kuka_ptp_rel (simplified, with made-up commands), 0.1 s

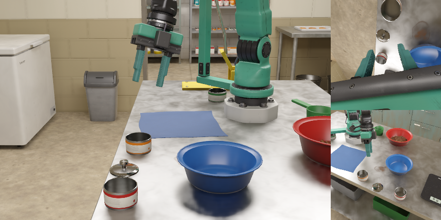R joints -3 8 113 41 115, 452 20 197, 32 1 -95, -88 38 -29, 50. Camera 1061 731 413, -65 -70 -30, -73 68 -1

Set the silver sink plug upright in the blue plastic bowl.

PTP_REL {A1 -0.26, A2 0.56, A3 2.50, A4 -6.53, A5 -9.81}
